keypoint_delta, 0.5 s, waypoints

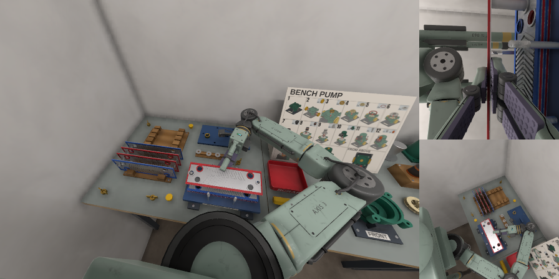R 48 414 250, -48 14 -86, 2 99 15, 3. Base. Camera 519, 0 74 67, 100 0 0

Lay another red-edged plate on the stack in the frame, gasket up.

R500537501500504500500495499 B500500500
